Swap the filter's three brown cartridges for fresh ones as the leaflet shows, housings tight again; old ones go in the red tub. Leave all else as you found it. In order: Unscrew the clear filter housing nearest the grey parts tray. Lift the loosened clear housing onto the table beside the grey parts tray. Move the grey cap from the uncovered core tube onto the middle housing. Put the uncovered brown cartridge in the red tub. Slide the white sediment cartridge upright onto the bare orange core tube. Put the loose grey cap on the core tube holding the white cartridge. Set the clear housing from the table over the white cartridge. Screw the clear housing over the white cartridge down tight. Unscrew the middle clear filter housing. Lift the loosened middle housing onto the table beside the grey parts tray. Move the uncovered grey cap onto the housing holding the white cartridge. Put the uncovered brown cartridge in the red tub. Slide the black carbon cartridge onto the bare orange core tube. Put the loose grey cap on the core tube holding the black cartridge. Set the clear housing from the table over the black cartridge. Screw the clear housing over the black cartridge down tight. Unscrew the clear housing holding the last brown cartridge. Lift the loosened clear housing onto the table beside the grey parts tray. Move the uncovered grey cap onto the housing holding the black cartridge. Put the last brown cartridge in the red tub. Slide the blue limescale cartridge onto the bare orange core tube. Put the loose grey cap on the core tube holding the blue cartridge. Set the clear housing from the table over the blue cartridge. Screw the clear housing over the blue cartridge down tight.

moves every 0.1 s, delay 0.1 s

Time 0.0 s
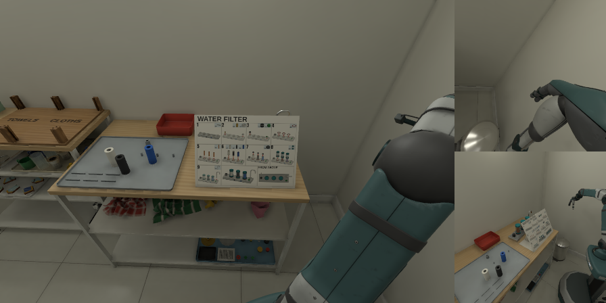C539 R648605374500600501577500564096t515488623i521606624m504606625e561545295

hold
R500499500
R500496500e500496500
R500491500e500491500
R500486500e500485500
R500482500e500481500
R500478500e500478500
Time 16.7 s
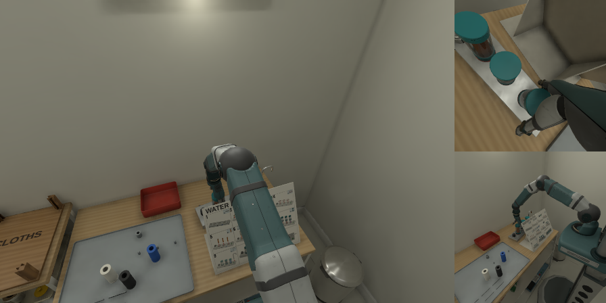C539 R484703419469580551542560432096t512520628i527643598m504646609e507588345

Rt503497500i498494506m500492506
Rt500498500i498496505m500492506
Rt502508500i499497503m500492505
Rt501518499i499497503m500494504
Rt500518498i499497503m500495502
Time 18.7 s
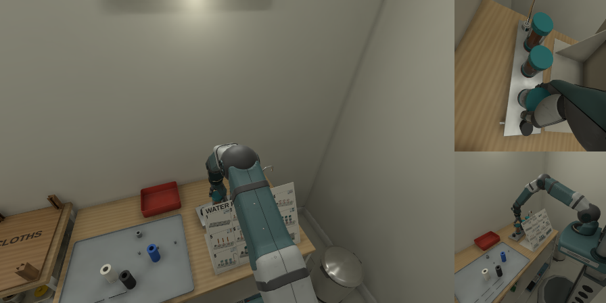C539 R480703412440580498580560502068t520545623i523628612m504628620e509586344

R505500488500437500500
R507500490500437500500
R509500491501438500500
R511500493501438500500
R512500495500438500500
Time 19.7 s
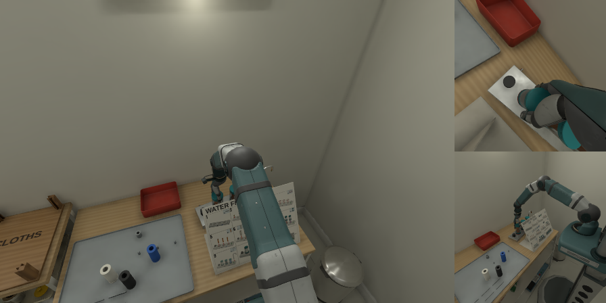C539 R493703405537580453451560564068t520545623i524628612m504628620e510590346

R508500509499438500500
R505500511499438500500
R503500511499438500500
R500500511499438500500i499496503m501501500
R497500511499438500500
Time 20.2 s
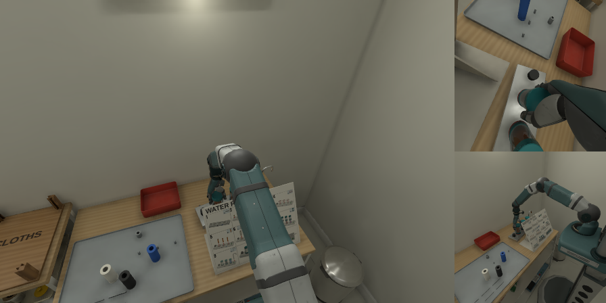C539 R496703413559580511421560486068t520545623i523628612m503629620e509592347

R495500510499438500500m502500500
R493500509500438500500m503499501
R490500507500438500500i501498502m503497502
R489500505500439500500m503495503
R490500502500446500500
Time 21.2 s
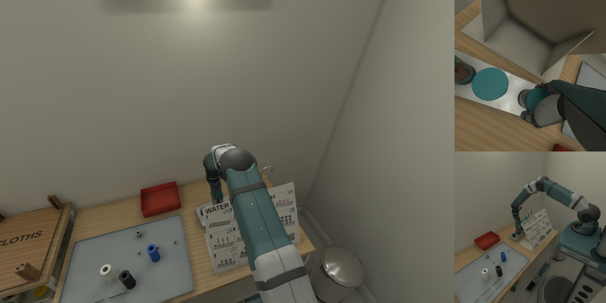C539 R487703420494580559508560420069t519545623i523628612m503629619e507589345

Rt494491502i501504497m500507496
Rt493487503i502503497m500508495
Rt494486503m500508495
Rt498493502i501504496m500506496
Rt500503500i501507494m501504498
Rt501507499i501507494
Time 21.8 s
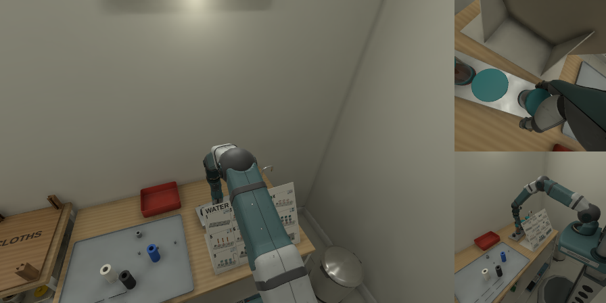C539 R488703420494580560508560420090t513531626i525633608m503639613e507589345

Rt501504499i501506495m501502500
Rt500499500i500504496m500502499
Rt499496501i500502497m500502499
Rt499494501i500503497m500503498
Rt499494501i500503497
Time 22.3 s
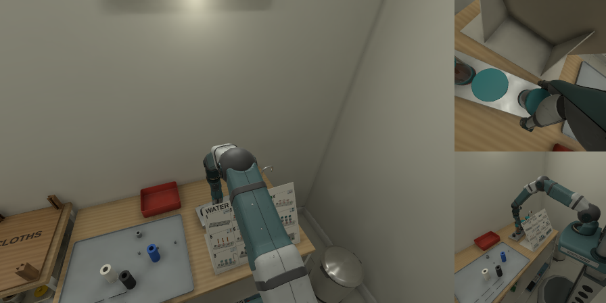C539 R488703420494580560508560420093t513533626i526639602m504643611e507589345

Rt499494501m500502499
Rt499494501i500502497
R501499500500503500500t499494501i501502497
R503496499500517500500t499494501i500501499
R506493498500533500500t499495500i500499501
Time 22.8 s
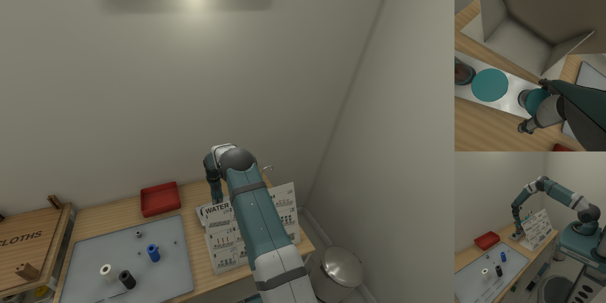C539 R488703420497580560505560420096t512524628i526643597m504645610e507589345

R509494497500548500500
R510496496500557500500t500499500i500499501
R509498494500561500500t500499500
R508499492500561500500t501499500
R506500490500562500500t500501500
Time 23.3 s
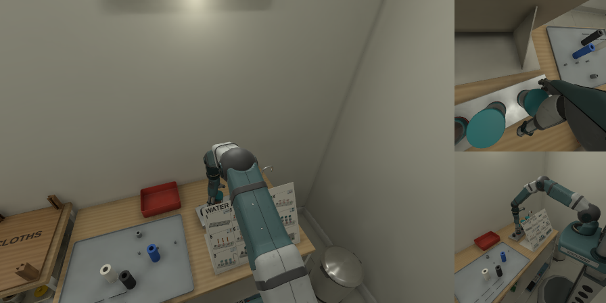C539 R494700417545580539440560448096t511520628i526642599m504645610e508590346

R504500489500562500500t499500500
R502500488500562500500t500499500
R500500489500562500500t500500501
R497500489500562500500
R494500490500562500500t500501500
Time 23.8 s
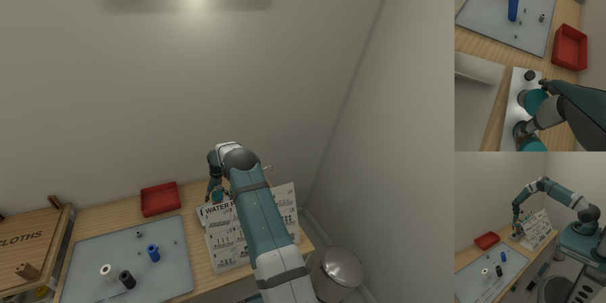C539 R496700409556580478426560530096t511520628i526642599m504645610e510590346

R492500492500562500500t500503500
R490500494500562500500t500502500
R489500496500561500500
R489499498500562500500
R489500501500562500500
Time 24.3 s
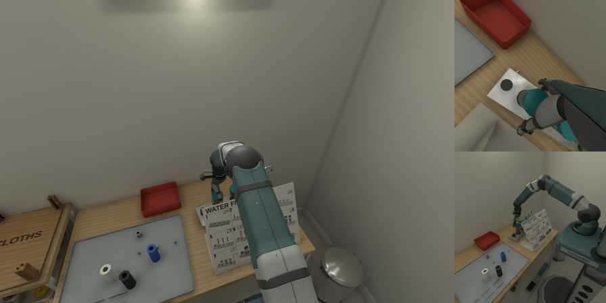C539 R489700404506580440492560579096t511522628i526642599m504645610e511587345

R489500503500562500500
R490500506501561500500
R491500507501562500500
R493500509500562500500
R495500510500562500500
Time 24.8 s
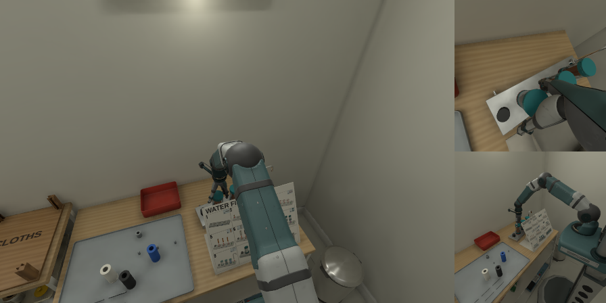C539 R482700408449580468567560543096t511522628i526642599m504645610e510584344

R498500511500562500500
R500501511500562500500
R503503511500562500500
R504505511500560500500
R505506509500552500500
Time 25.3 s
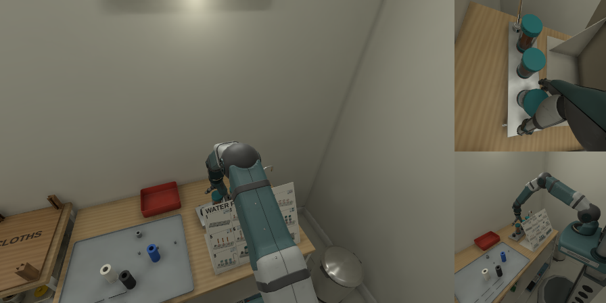C539 R482701416448580530569560460096t511522628i526642599m504645610e508585344

R505505507500542500500
R504503504500525500500
hold
Rt500499500
hold
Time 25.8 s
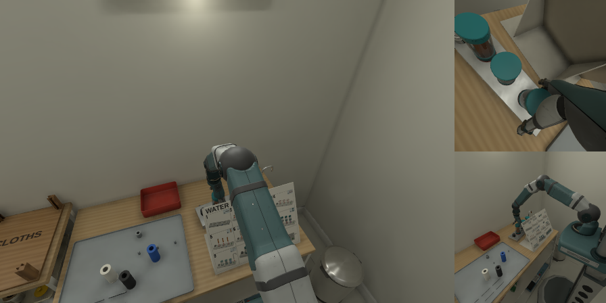C539 R484703419469580551542560432096t511522628i526642599m504645610e507588345

Rt505497500i499496505m500495504
Rt504497500i498498503m500492506
Rt500497500i498497504m500492506
Rt499506500i499494506m500493505
Rt501518499i499494506m500495503
Rt501518498i499495505
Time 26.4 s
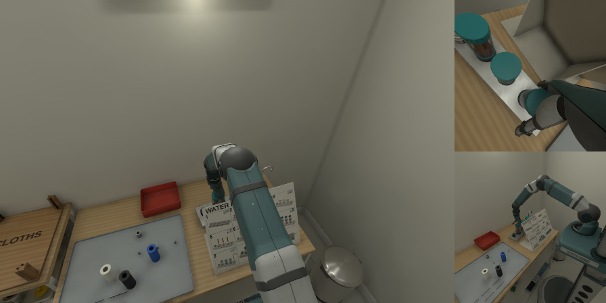C539 R484703419469580551542560432096t514522628i524636605m504635617e507588345

Rt501513498i499493505m500498501
Rt500507499i500494505m500498501
Rt500504499i500496503m500498501
Rt500502499i500497502
Rt500498500i500495504m500498501
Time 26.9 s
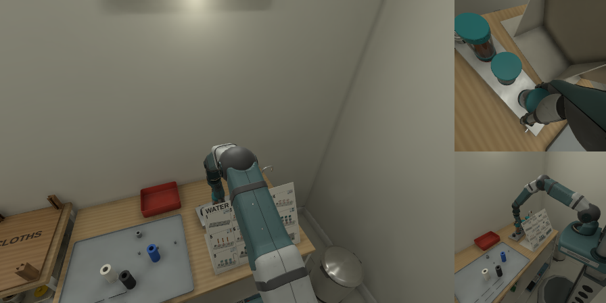C539 R484703419469580551542560432075t515539626i523627613m504632619e507588345

Rt501499499i500497502m500498500
Rt502505498i500497502
R499500500500497500500t502511496i499497502m500498500
R497500498500483500500t503515494i499497502
R495500495500467500500t503516493m500498501
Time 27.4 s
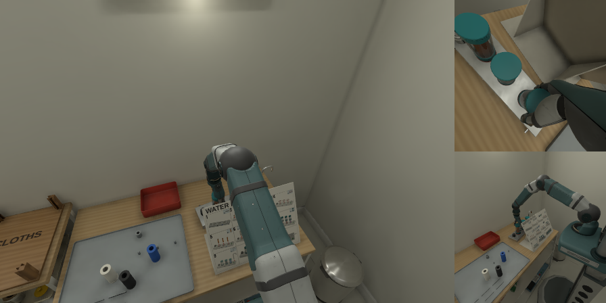C539 R484703419467580550544560433069t517543624i523625614m504630619e507588344

R494500492500452500500t503516493i499497502m500497502
R495500489500443500500t503515493m500496503
R498500487501439500500m501494503
R500500487501438500500i500496503m501493503
R503500487500438500500t500511495m502493503
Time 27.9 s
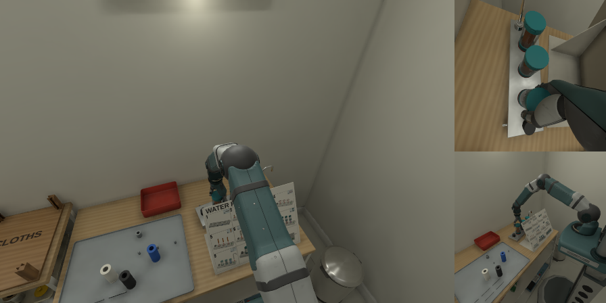C539 R480703412440580504580560494066t520547622i522627613m503629620e509586344

R506500488500438500500
R508500490500438500500
R509500491500438500500
R511500493500437500500
R512500495500438500500
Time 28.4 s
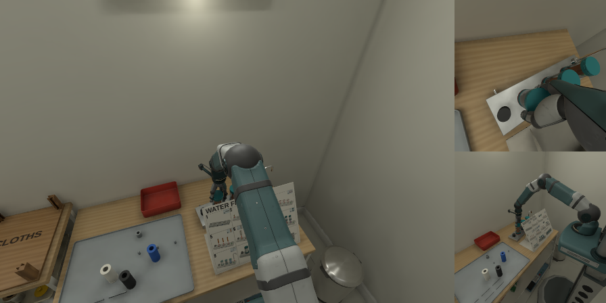C539 R484703405469580449542560568067t520546622i523627613m504629620e510586345

R513500498500438500500
R513500501500438500500
R512500504500438500500
R511500506499438500500
R510500508499438500500
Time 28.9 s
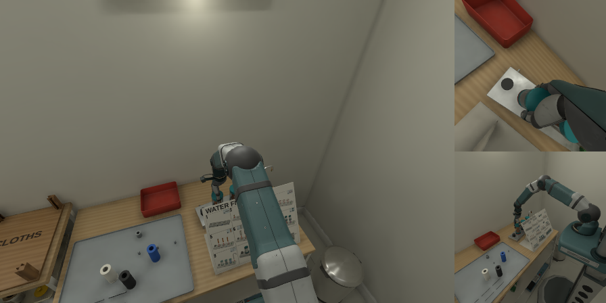C539 R493703405531580449458560569067t520546622i523627613m504629620e510589346

R508500510499438500500
R505500511499438500500
R503500512499438500500
R500500512499438500500
R498500511499438500500
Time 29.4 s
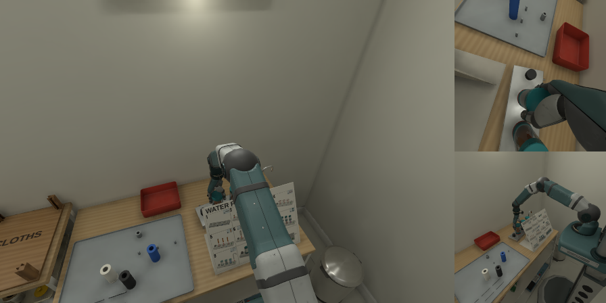C539 R497702413560580505420560494067t520546622i523627613m504629620e509591347

R495500510500438500500
R493500509500438500500
R491500507500438500500
R490500505500439500500
R490500503500447500500
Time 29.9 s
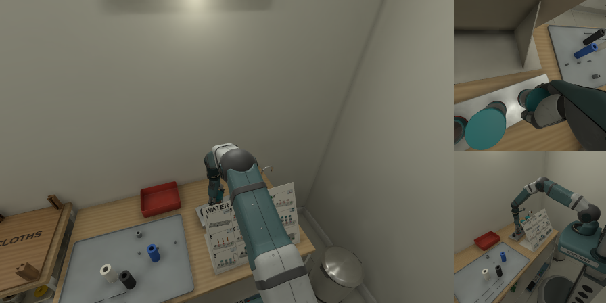C539 R492702419524580555468560427067t519546622i522627613m503629620e507590345

R492500501500458500500
R495500500500475500500
hold
R500500500501498500500
hold
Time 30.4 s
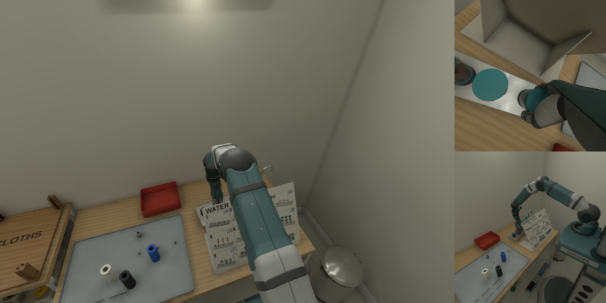C539 R487702420495580559508560420067t519546622i523627613m504629620e507589345

hold
Rt494491503i501504497m500507496
Rt493485504i502503498m500508495
Rt494484504i502503498m500508495
Rt497491502i502503498m500508495
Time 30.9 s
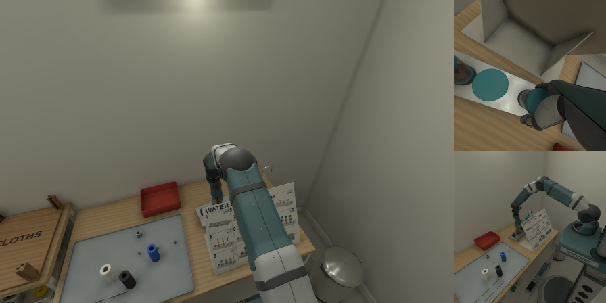C539 R488702420494580560508560420085t513533626i524630611m504636615e507589345

Rt500503499
Rt501505499i500503498
Rt501503499i500503497m501503498
Ri500503497m501503498
Rt500498500
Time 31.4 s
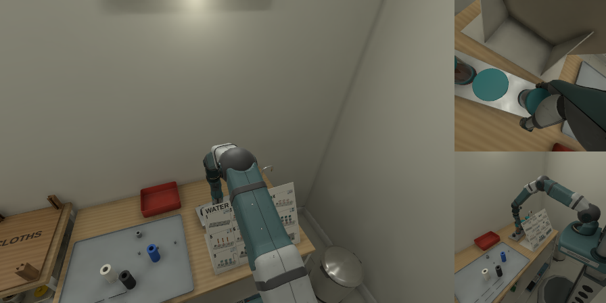C539 R488702420494580560508560421089t514534625i525632609m504644611e507589345

Rt499496501m500502499
Rt499495500
Rt499495501
R501499500500503500500t499496501
R504496499500517500500
R507493498500533500500t499496501
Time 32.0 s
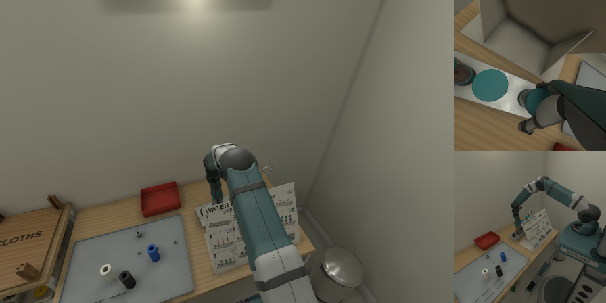C539 R488702420500580560500560420096t512527627i525633608m504645610e507589345

R509493496500548500500t499495501
R510496495500557500500
R509498494500561500500t500496500
R508499492500562500500t500499500
R506500490500561500500
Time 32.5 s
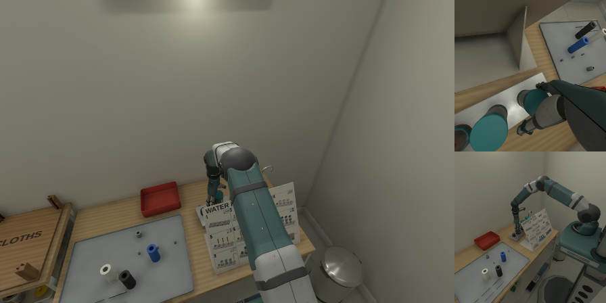C539 R495700416550580534434560455096t511521628i525633608m504645610e508589345

R504500489500562500500
R501500489500562500500
R499500489500562500500
R497500489500561500500
R495500490500562500500
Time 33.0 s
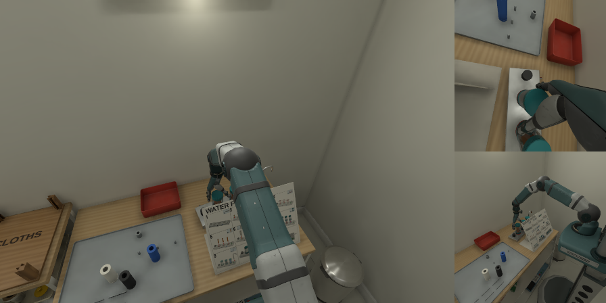C539 R495700408553580472429560538096t511521628i525633608m504645610e510589346

R492500492500562500500
R490500494500562500500
R489500496500562500500
R489500498500561500500
R489500501500561500500
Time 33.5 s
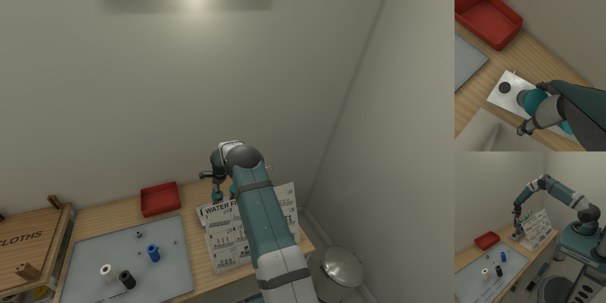C539 R488700404499580440501560580096t511521628i525633608m504645610e511586345

R489500503500562500500
R490499506501562500500
R491500507500562500500
R493500509500562500500
R495501510500562500500
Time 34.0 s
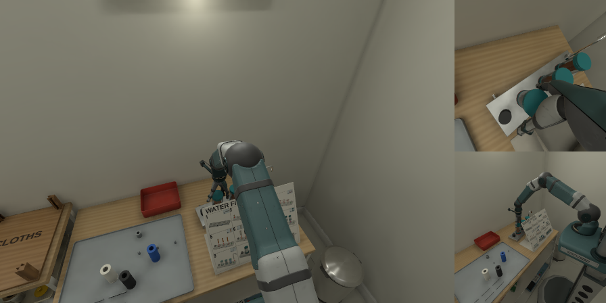C539 R481700408446580473572560535096t511521628i525633608m504645610e510584344

R498500511500561500500i501503497
R500500512500562500500
R503502512500562500500
R504505511500560500500
R505506508500552500500
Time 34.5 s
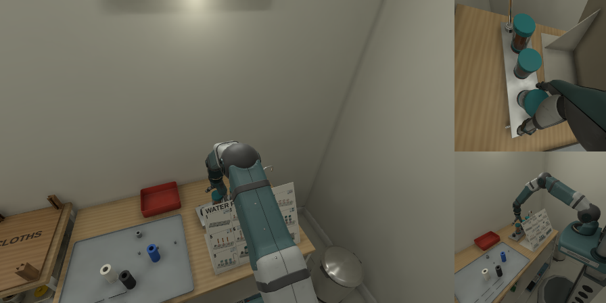C539 R482701417451580535565560453096t511521628i526633608m504645610e508585344

R505505506500542500500
R504503504500524500500
R502502502500509500500
hold
R500500499500500500500
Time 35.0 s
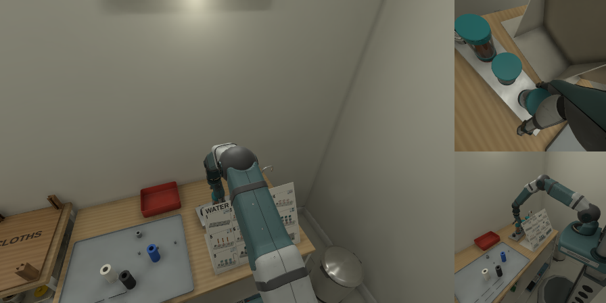C539 R484702419468580551542560432096t511521628i526633608m504645610e507587344

Rt506497500i498497503m500495504
Rt504497500i498493505m500492506
Rt500497500i498493505m500492506
Rt497506500m500493505
Rt500518498i499497502m500495503
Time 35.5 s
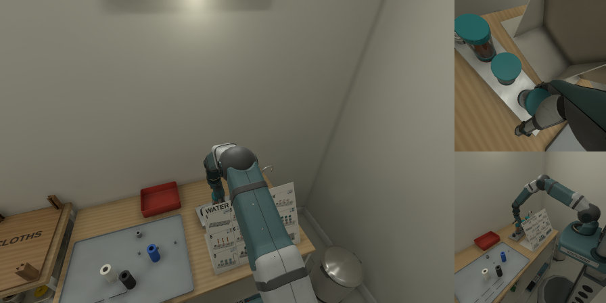C539 R484702419468580551542560432096t513520628i524626613m504636617e507587344

Rt501518498i500497502
Rt502515498m500498501
Rt502510498i500497502m500498501
Rt501506499m500498501
Rt501505498i499497502
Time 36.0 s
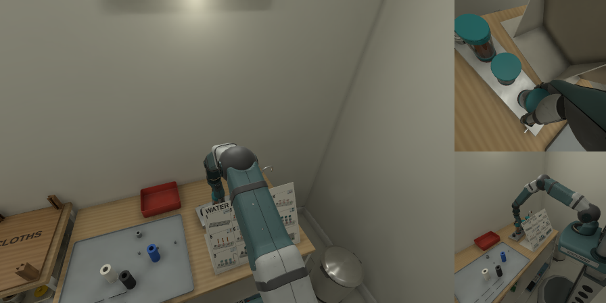C539 R484702419468580551542560432073t515541626i523625614m504632619e507587344

Rt502506497m500498500
Rt501506497
Rt500505498m500498500
R500500500500498500500m500498501
R498500498501484500500m500498501
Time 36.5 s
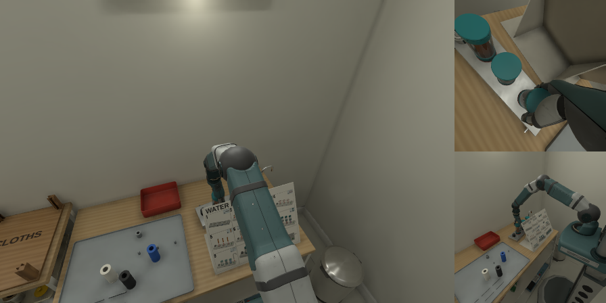C539 R484702419468580550543560432070t515542624i523625614m504630619e507588344

R495499495501466500500
R494499492501451500500
R494500490501443500500
R497500488501439500500
R499499487500438500500
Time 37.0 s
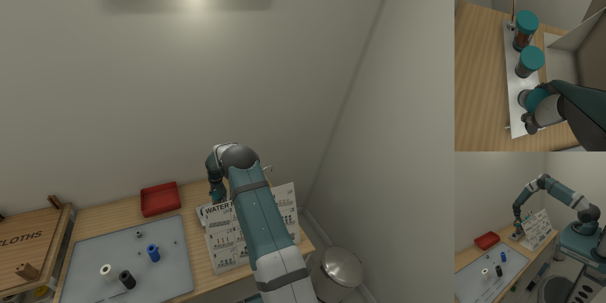C539 R480702413441580510579560486070t516542624i523625614m504629619e508586344

R502499487500439500500
R504499488500439500500
R507500489501439500500
R509500490500438500500
R511499493500438500500
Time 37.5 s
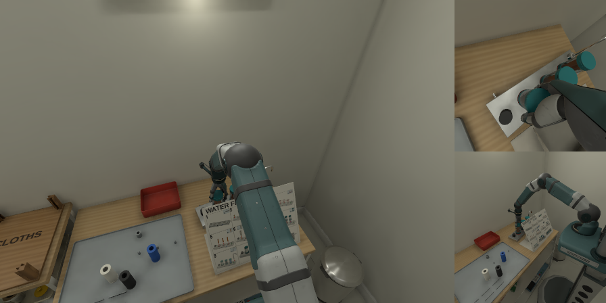C539 R483702405463580453549560564070t516542624i523625614m504629619e510586345

R512499495500438500500
R513500498500438500500
R513500501500438500500
R513499504499438500500
R512499506499439500500
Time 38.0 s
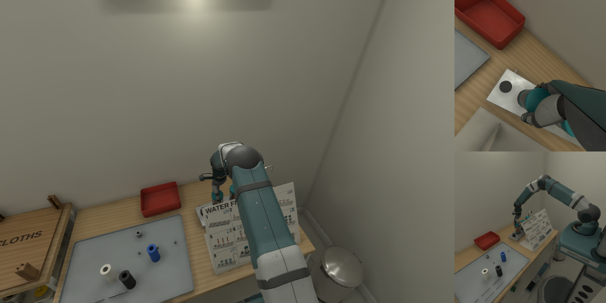C539 R492702404526580446466560573070t516543624i523625614m504630619e511588346

R510500508499438500500
R508500510500438500500
R506500511499438500500
R503499512499439500500
R500500512499438500500
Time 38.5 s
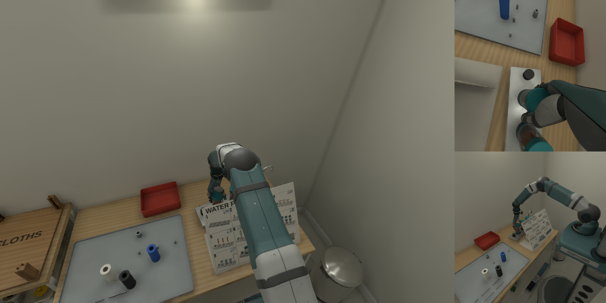C539 R497702411560580498420560503070t516543624i523626614m504630619e509591346

R498500512500438500500
R495500511500439500500
R493500510500438500500
R491500508500438500500
R489499506500440500500
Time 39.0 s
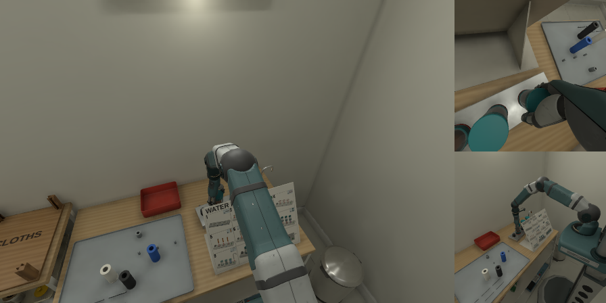C539 R493702419530580552461560430070t515543624i522626614m504630619e507590346

R490499503500447500500
R492500501500458500500
R495500500500475500500
hold
hold
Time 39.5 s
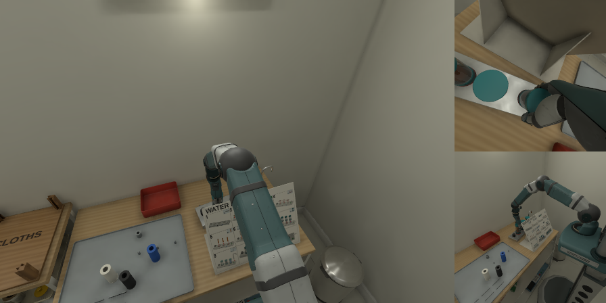C539 R488702420494580559508560420069t515543624i522625614m504630619e507589345

hold
Rt495488503i501503498m500508495
Rt492484503i502503498
Rt491484502i503503498m500508495
Rt499497500i502503498m500506496
Rt504500500i501503497
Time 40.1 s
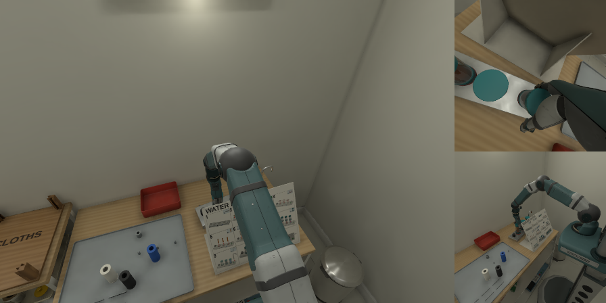C539 R488702420495580560508560420092t508527627i525629611m504639613e507589345

Rt505500500i500503497m500503498
Ri500503498m500502499
Rt501498500
Rt500497500m501502499
Rt500497501i500503498
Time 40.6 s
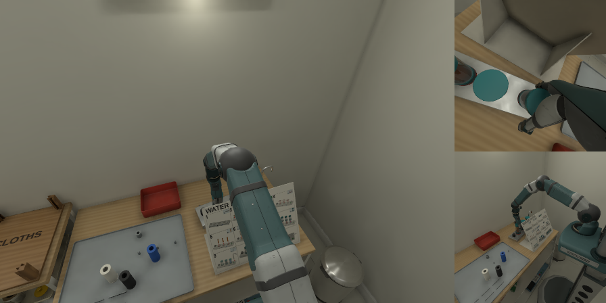C539 R488702420495580560507560420096t512526627i525633609m504644611e507588345

Rt500497500i500503497m500502498
Rt500497500i500503497m500501499
R500499500500502500500
R503496499500515500500
R506493498500532500500t499498500
R509493497500546500500
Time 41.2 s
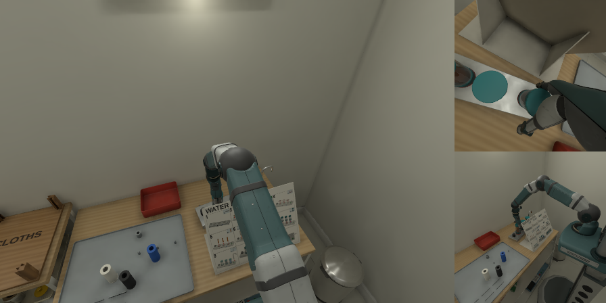C539 R489701420503580560496560420096t512522627i525634607m504645609e507588345

R510496496500555500500
R509498495500559500500t500499500
R508499493500560500500t501499500i501503497
R506500490500559500500
R504501489500559500500
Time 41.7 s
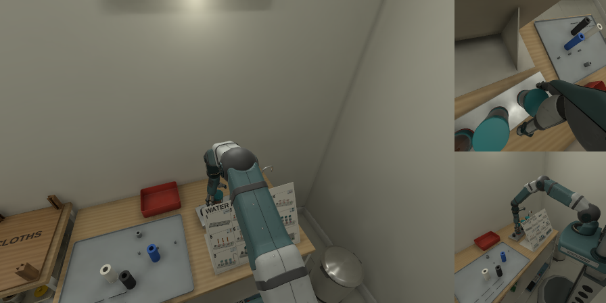C539 R495699416552580531432560459096t512521627i525634607m504645609e508589346

R502501489500560500500t501499500
R501501489500560500500i500503497
R498502489500559500500
R496504490500558500500t501500500
R495506492500551500500i500503497
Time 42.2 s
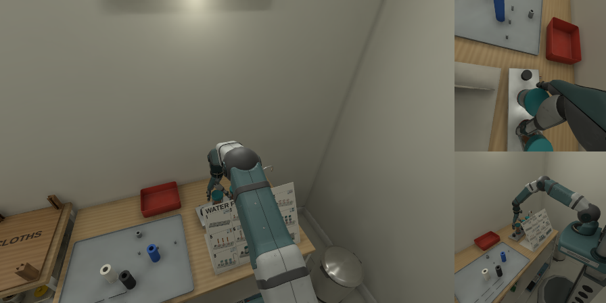C539 R495700408553580470430560539096t513520627i526635606m504645609e510589346

R496506493500540500500
R497503496500523500500t501500500
Ri500503497
hold
hold
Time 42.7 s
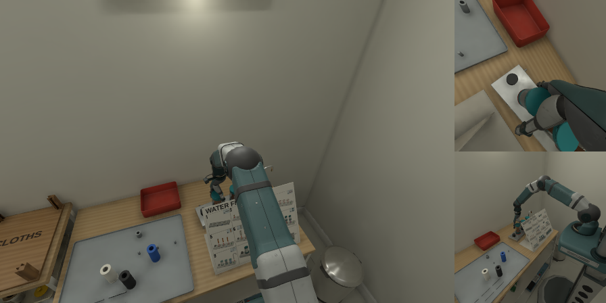C539 R493701405533580449457560567096t515520627i526637604m504645609e511589346

Rt501497500i498493506m500492506
Rt500496500i498493506
Rt501497501i499493506m500492506
Rt504514500i501503497m500492505
Rt501518499i500498502m500493504
